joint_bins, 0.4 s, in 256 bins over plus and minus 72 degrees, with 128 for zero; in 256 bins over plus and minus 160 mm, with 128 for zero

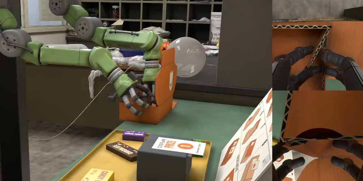R joints -16 -12 31 68 -8 -47 -50, 616 -101 53, 77 -2 -64, 2 100 0, 49, tips 19 -32 130, 18 33 131, -18 32 131, -18 -32 131. L joints -10 12 30 46 35 -96 -54, 582 86 18, 12 -12 -99, 6 99 -11, 0, tips 18 1 143, 18 -13 145, -18 5 137, -18 19 132. Torso joints 768. Base. Camera 935 -1198 369, -31 93 -22, 95 32 3

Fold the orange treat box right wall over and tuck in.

127 132 126 124 123 126 129 90 129 131 128 128 128 128 128 124 128 128 131 128 128 128 128 128 128 128 128 0 128 128 128 128 128 128 128 128 128 128 128 128 128 128 128 128
